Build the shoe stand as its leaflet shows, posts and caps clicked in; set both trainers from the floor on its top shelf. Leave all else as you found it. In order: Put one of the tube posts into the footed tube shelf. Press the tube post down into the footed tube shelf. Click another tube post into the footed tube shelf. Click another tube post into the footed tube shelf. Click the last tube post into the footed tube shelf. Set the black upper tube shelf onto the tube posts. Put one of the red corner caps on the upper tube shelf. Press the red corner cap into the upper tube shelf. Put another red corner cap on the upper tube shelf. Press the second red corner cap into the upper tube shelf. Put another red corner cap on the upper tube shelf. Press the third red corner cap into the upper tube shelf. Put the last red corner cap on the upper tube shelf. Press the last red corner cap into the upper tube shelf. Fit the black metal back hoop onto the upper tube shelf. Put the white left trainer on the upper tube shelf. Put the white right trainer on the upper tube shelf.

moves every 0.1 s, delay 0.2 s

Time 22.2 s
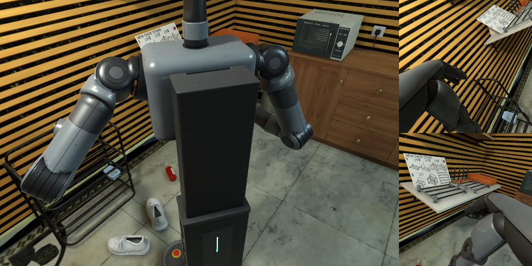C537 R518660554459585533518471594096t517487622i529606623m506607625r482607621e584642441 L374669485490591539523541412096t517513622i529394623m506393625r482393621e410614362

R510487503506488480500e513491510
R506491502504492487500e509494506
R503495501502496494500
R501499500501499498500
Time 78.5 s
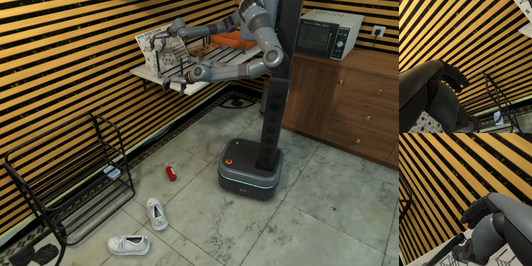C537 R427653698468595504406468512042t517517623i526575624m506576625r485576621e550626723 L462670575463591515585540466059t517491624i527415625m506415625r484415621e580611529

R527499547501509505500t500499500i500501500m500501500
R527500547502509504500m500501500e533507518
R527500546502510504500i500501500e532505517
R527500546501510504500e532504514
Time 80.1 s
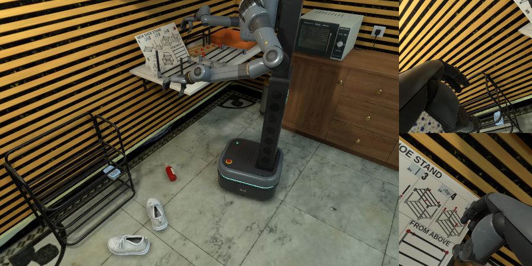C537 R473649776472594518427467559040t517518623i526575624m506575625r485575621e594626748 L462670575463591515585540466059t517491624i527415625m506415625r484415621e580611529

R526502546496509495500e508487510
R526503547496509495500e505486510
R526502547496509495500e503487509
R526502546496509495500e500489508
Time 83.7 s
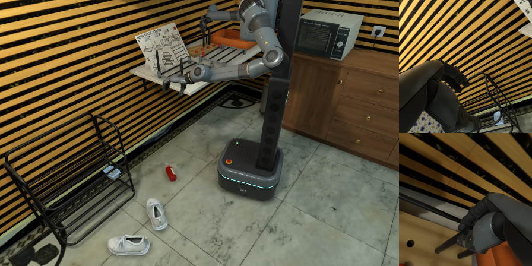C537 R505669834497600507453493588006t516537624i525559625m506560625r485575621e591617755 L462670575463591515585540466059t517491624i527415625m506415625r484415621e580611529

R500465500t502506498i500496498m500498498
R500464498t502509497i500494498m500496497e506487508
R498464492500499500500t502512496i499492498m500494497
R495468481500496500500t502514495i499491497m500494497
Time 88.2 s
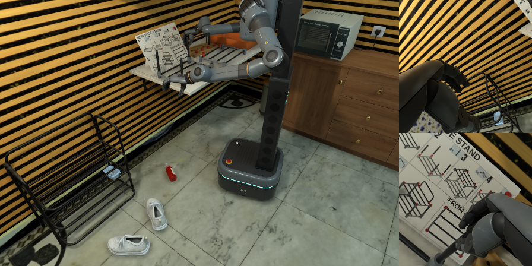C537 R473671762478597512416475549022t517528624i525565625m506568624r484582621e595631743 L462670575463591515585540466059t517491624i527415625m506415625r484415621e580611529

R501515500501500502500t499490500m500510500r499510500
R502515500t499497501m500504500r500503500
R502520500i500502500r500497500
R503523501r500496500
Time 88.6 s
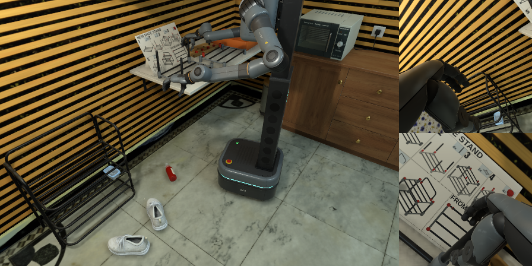C537 R473677761472595516418468547060t517508623i527584624m506585624r483600621e596635738 L463670574463591516585541466059t517491624i527415625m506415625r484415621e580611529

R503524501r500496500
R503524501r500496500
Rr500495500
Rr500495500
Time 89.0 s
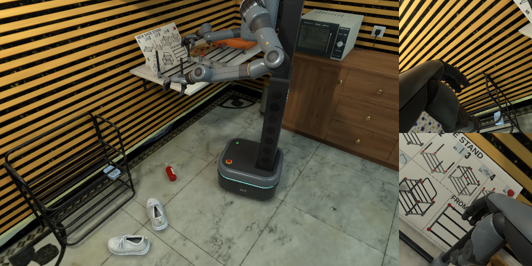C537 R473677761471595515418467547061t517508624i527585624m506585624r483596621e596635738 L463670574462591516585541466059t517491624i527415625m506415625r484415621e580611529

R503522501t500502500i500497500m500497500r500499500
R504511501t500508500i499495500m500492500r500495500
R504496501t500510500i499495500m500495500r501490500e506497505
R504476500t500504500i500495500m500495500r501489500e507492510
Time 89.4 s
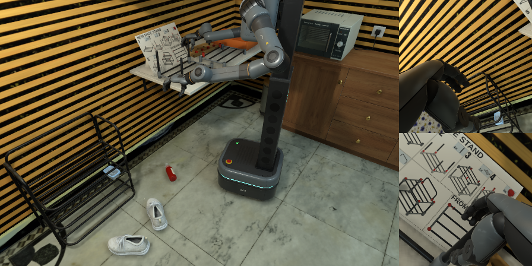C537 R473677761472595515418468547058t517509624i527584624m506584624r483591621e596635738 L463670574462591516585541466059t517491624i527415625m506415625r484415621e580611529

R504457499t500503500i500495500m500496500r501489500
R504448498t500498500i500499500m500500501r500495500
R505449499t501513498i499493499m500497499r500495500
R509458510501503501500t500501500i500498500m500498500
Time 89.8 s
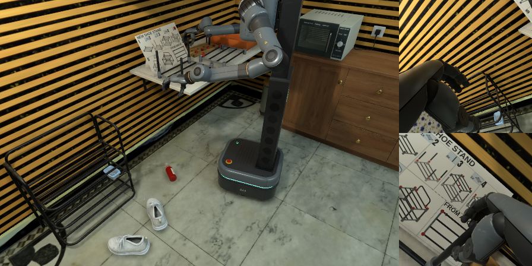C537 R475664761473595515418469548045t517516624i526577625m506577624r485578621e598632742 L462670575463591515585540466059t517491624i527415625m506415625r484415621e580611529

R513471524502505502500t501507499i500496500m500496499
R518485535503507503500t500496501i500501501m500500501e517491507
R522494542503509504500
R524499544503510504500m500501500
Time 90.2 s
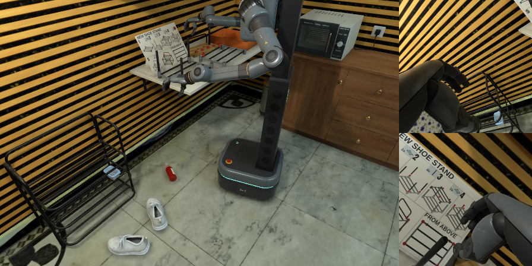C537 R479648768471594518421466551036t517522623i526574624m506574624r485575621e601627747 L462670575463591515585540466059t517491624i527415625m506415625r484415621e580611529

R523500544503510503500
R522501544502510503500
R522501545501511502500e510496501
R522501545500510500500
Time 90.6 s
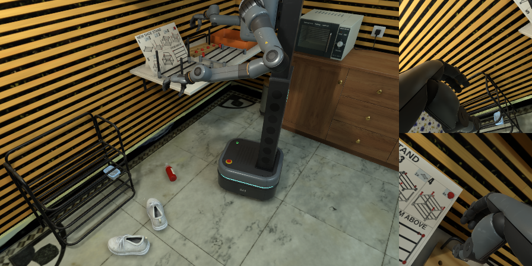C537 R489647787470592526431460561040t517518624i526575625m506575624r485575621e609626747 L462670575463591515585541466059t517491624i527415625m506415625r484415621e580611529

R522502545498510499500
R522502544496510498500
R521502544495510496500
R521503545493510495500e493485513
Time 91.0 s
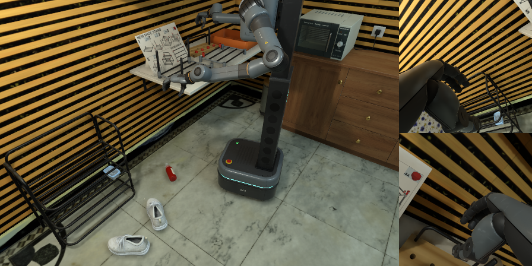C537 R499648807474592529442461571040t517518624i526575625m506575624r485575621e612623748 L462670575463591515585540466059t517491624i527415625m506415625r484415621e580611529

R521504545491510494500e490482515
R520504546490509494500
R520505545490509493500
R520505544490509493500
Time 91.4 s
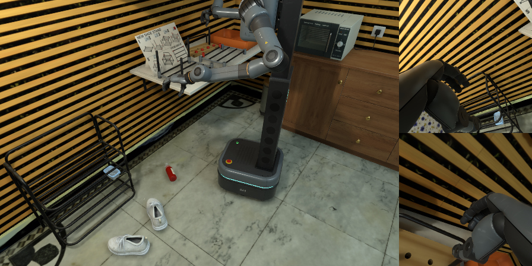C537 R509649827485597520451475583040t517518624i526575625m506575624r485575621e609617754 L462670575463591515585540466059t517491624i527415625m506415625r484415621e580611529

R519507541491509494500
R512515526494506496500
R505521510
R501515501500501499500
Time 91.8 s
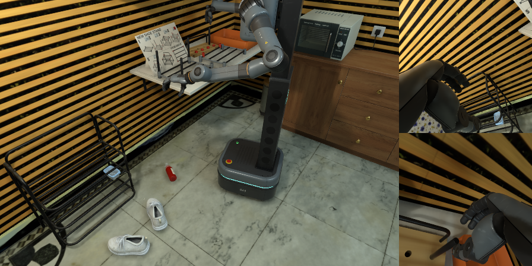C537 R518652845496600507461492592040t517518624i526575625m506575624r485575621e599611759 L462670575463591515585540466059t517491624i527415625m506415625r484415621e580611529

hold
R500500500
hold
hold
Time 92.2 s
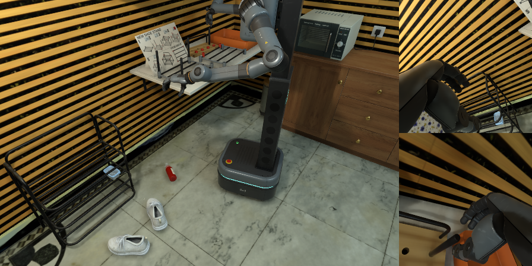C537 R518657846497600506462493592040t517518624i526575625m506575624r485575621e595611759 L462670575463591515585540466059t517491624i527415625m506415625r484415621e580611529

R499512499
R499523499
R500526499
R500522500
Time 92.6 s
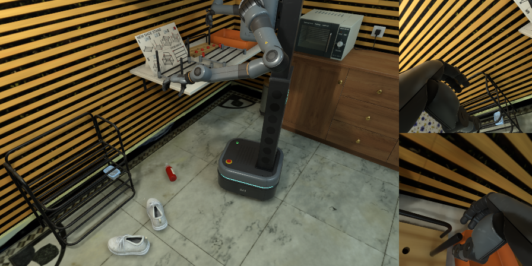C537 R518661846497600506462493592040t517518624i526575625m506575624r485575621e595612758 L462670575463591515585540466059t517491624i527415625m506415625r484415621e580611529

R500514500
hold
hold
hold
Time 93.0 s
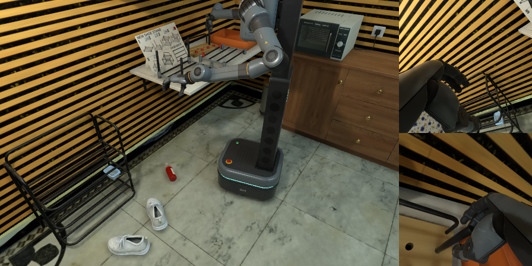C537 R518669847497600506462493592040t517518624i526575625m506575624r485575621e592615756 L462670575463591515585540466059t517491624i527415625m506415625r484415621e580611529

Rt500517500i499486500m500486501
Rt500520500i499488501
Ri499487500m500486500
Ri499492499
Rt500504499
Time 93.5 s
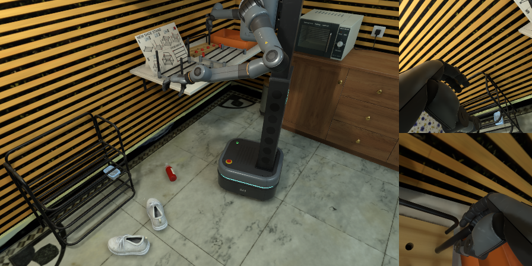C537 R518669846497600506462493592019t517530624i525565626m506565626r485575621e592615756 L462670575463591515585540466059t517491624i527415625m506415625r484415621e580611529

Rt500507497i499492497m500496498
Rt500510496i499490496m500494497
Rt501513495i499488496m500493497
Rt503517494i499488496m500493497
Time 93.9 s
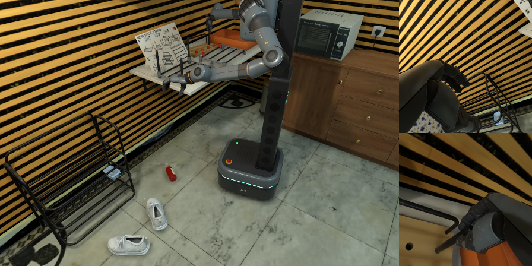C537 R518669846497600506462493592009t516535624i525560625m506560625r485575621e592615756 L462670575463591515585540466059t517491624i527415625m506415625r484415621e580611529

Rt505521492i499488496
Rt507525491
hold
R500497500
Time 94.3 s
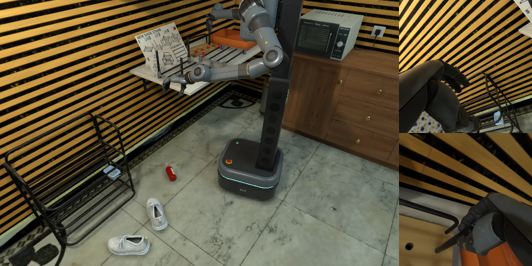C537 R518669846497600506462493592007t515535624i524558625m506559624r485575621e592615756 L462670575463591515585540466059t517491624i527415625m506415625r484415621e580611529

R500486500t500503500i500498499m500499500
R500473500t499504500i500497499
R500465500t499506499i500495498
R500464498500499500500t500510498i499492498m500497499
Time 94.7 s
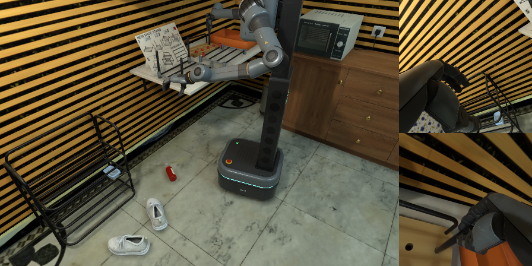C537 R518666846497600506462493592007t517536624i525560625m506560625r485575621e593614757 L462670575463591515585540466059t517491624i527415625m506415625r484415621e580611529

R501466491500496500500t501512496i499491497m500495498e516487507
R501470483500491499500t503515495i499490497m500494497
R501480473500486500500
R501492465500483500500
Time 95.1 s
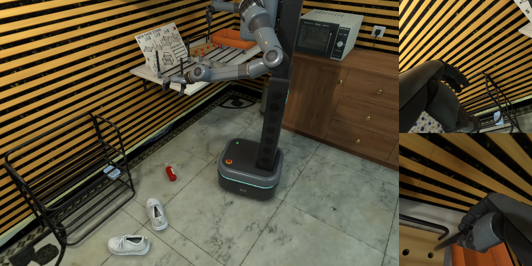C537 R518651845497600506460493591007t515536625i525559625m506560625r485575621e598610759 L462670575463591515585540466059t517491624i527415625m506415625r484415621e580611529

R502498462500482500500t502503499i500499500m500499500
R501499462499482500500t503506498i500498499m500498499
R501500462499481500500t505508497m500497499
R501500462500481500500t505512496i500495498m500495499
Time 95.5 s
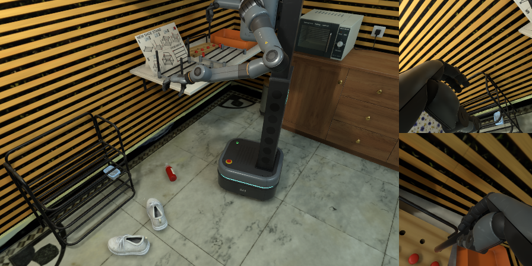C537 R518646831496600506439492579007t515535624i525559625m506560625r485575621e611608759 L462670575463591515585540466059t517491624i527415625m506415625r484415621e580611529

R501500462499481500500t504514495i499493497m500494498
R501500462499481500500t501515494i499490496
R501500462500481501500
R501500462499481501500
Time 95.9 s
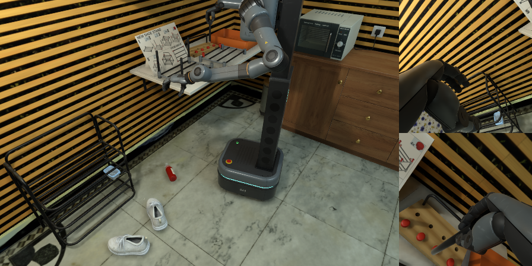C537 R519646814495600505419493559007t520537624i525561625m506559625r485575621e621607756 L462670575463591515585540466059t517491624i527415625m506415625r484415621e580611529

R501500462499482500500t497502500i500497500m500500499
R500500463500482500500t495504500i499495500
R500500463499481500500t494506500i499492499m500499498
R500499462499481500500t497509499i499491498m500496498
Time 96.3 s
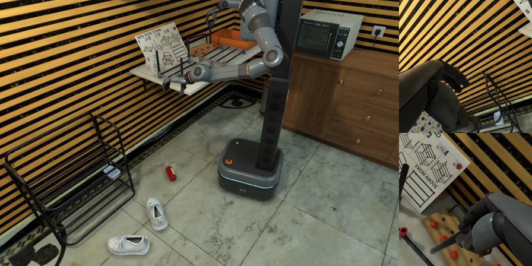C537 R519646797493600503406493534007t518536623i525560625m506560625r485575621e629605754 L462670575463591515585540466059t517491624i527415625m506415625r484415621e580611529

R501500462500482500500t501512497i499491497m500494497
R501500462500482500500t507515496m500492498
R501500462499481500500
R500500463499481500500
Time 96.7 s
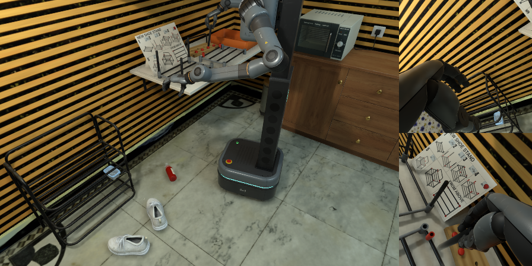C537 R519646780493600501400493506007t511535625i524556625m506561625r485575621e633604752 L462670575463591515585540466059t517491624i527415625m506415625r484415621e580611529

R500500463500481500500t506505497i500501499m500497499
R500500462500482500500t507508495i500503499e499495503
R501500462499482499500t506507495i500504499m500496498
R501499462499481500500t503511493i500499498
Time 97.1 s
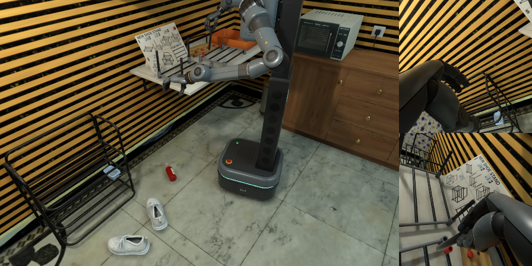C537 R520646763493600499403493477007t516535625i524558625m506560625r485575621e634603752 L462670575463591515585540466059t517491624i527415625m506415625r484415621e580611529

R500499462500481500500t498511495i499493498m500495498
R500501462500482500500t494511496i499489498m500495498
R500503462499483500500
R500507464499486500500t499511497m500499500
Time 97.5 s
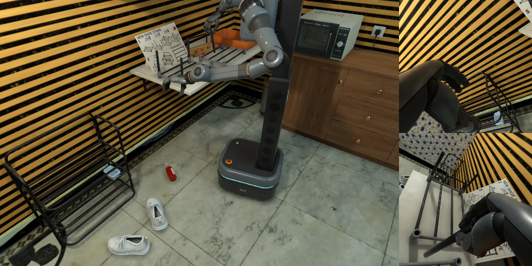C537 R520646746494600497413493451006t521539621i525563624m506559625r485575621e632601754 L462670575463591515585540466059t517491624i527415625m506415625r484415621e580611529

R500514471500491500500t503513496i499494498m500497499
R500517480t505513496m500495498
R501511490t506512495m500493496
Rm500490495
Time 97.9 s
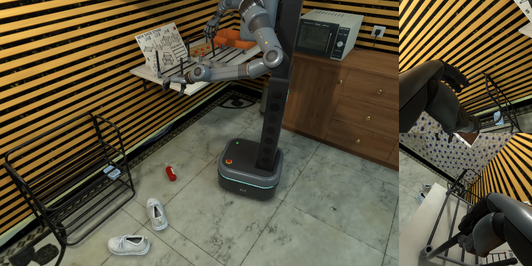C537 R520650731495600496425493434007t516537622i525560625m506562626r485575621e628603755 L462670575463591515585540466059t517491624i527415625m506415625r484415621e580611529

R500501500t502512495m500489495
hold
hold
R500502501498500503500
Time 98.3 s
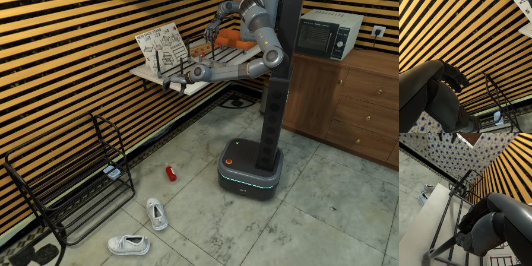C537 R521653728495600496426493433006t521537622i525561625m506559624r485575621e628604755 L462670575463591515585540466059t517491624i527415625m506415625r484415621e580611529

R501504502496500506500
R502505501496500506500
R502503501497500505500
R500502501498500504500
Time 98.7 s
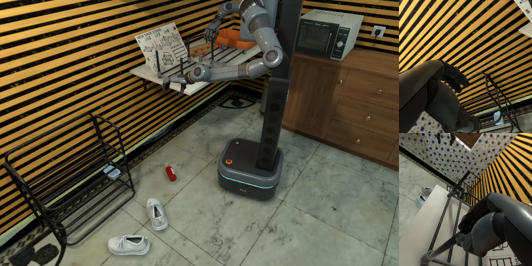C537 R520654728490599493426488434006t521537622i525561625m506558624r485575621e630605753 L462670575463591515585540466059t517491624i527415625m506415625r484415621e580611529

hold
R500500500
hold
R500501500500500499500
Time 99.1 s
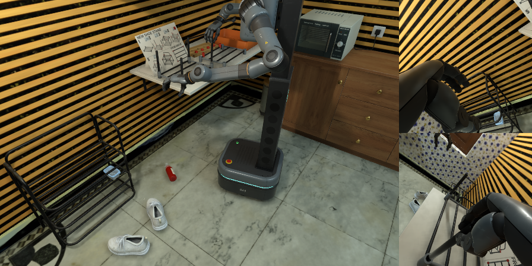C537 R521655729485598490427482434006t521537622i525561625m506558624r485575621e633607751 L462670575463591515585540466059t517491624i527415625m506415625r484415621e580611529

R499505499
R498509499501500498500
R499510499
R499510499
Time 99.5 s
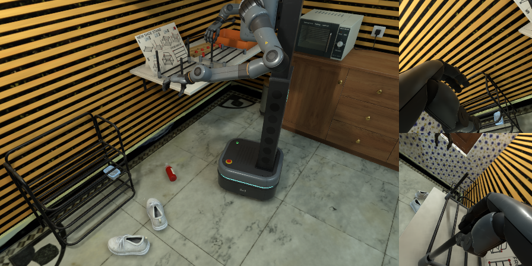C537 R520657728486598490427483434006t521537622i525561625m506558624r485575621e632608751 L462670575463591515585540466059t517491624i527415625m506415625r484415621e580611529

R500512499
R500513500
R500509500
hold
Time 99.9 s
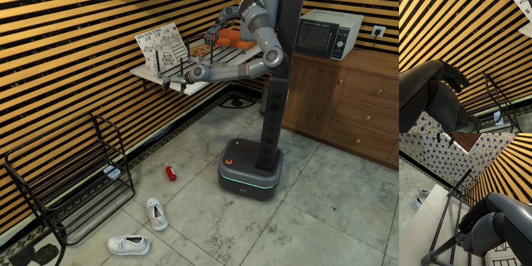C537 R520662728487599490427484434006t521537622i525561625m506558624r485575621e631609751 L462670575463591515585540466059t517491624i527415625m506415625r484415621e580611529

hold
hold
R501501500t499506498i500496499m500500501
R500504500499500500500t501500500i500499500m500499500
R499508497497500502500t500499500i500501500m500501500r500501500
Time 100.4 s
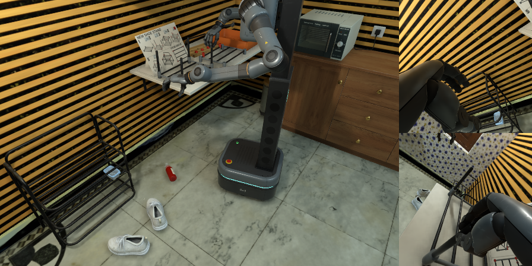C537 R520663728487599490427484434006t520537622i525561625m506558624r485575621e631610750 L462670575463591515585540466059t517491624i527415625m506415625r484415621e580611529

R499513495496500504500t500498500i500502500m500501499r500502500
R498517495495500504500t500498500i500503500m500502499r500503500
R498518495495500504500t500498500i500503500m500502500r500504500
R499520496495500505500t498489501i501509500m500511500r499508500
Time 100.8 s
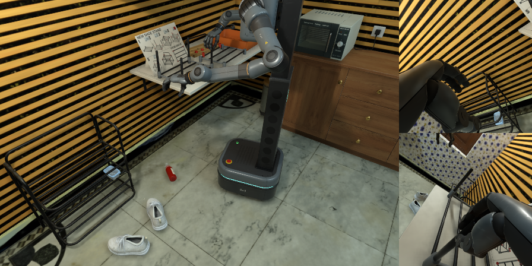C537 R520667727483598486427478435010t521535622i525562625m506561624r485576621e631612749 L462670575463591515585540466059t517491624i527415625m506415625r484415621e580611529

R500520498496500504500t497482501i501513499m500516500r499512500
R499517500t497479501i502517499m500518500r499515500
R499515501t498483500i501514499m500515500r499513500
R499514502500500500500i501509500r499507499
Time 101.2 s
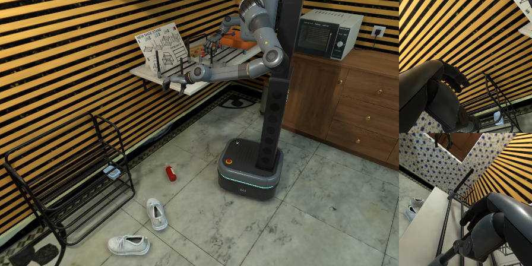C537 R519676725478595479429470436035t519522623i526573625m506573624r484587622e631618744 L462670575463591515585540466059t517491624i527415625m506415625r484415621e580611529

R500517502r500501499
R500517501r500497500
Rr500496500
Rr500495500
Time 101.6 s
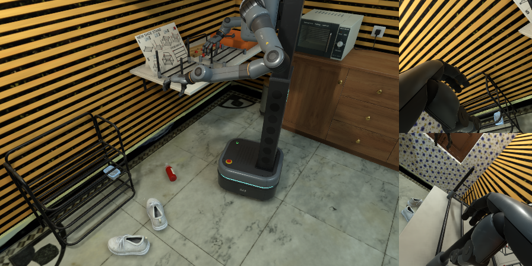C537 R518677725476595480430468436060t517509623i527585624m506585624r483595621e630620744 L463669574462591516585541466059t517491624i527415625m506415625r484415621e580611529

Rr500495500
R501515501t500498500i500502500m500502500r500499500
R502503502t500492500i501508500m500508500r499506500
R502487503t500487500i501513500m500513500r499511500
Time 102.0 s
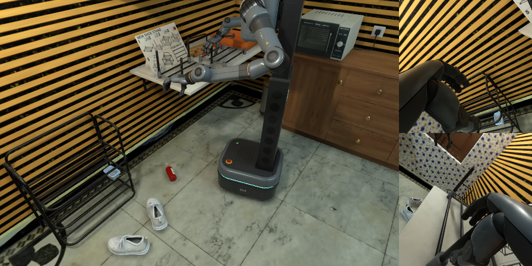C537 R518677725475595480430468436060t517508623i527585625m506585624r484590621e630620744 L463670574462591516585541466059t517491624i527415625m506415625r484415621e580611529

R502466503t500484500i501516500m500517501r499515500
R504450502t500486499i501513499m500515500r499511500
R506446503500501501500i501508499
R505449508499503501500 L501500500
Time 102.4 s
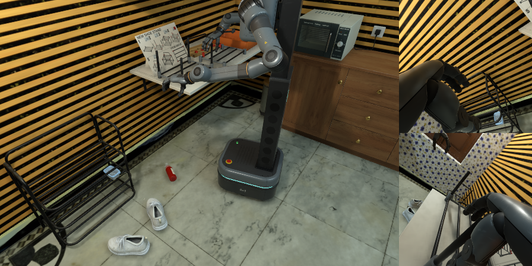C537 R519667727478595479429470436092t517493623i529602625m506601625r482603621e632616745 L462670575463592515585540466059t517491624i527415625m506415625r484415621e580611529

R499466520498509502500e510489499
R493484532497514504500e509498494
R491495537497517506500e508505491
R492501536497518506500 L500500499
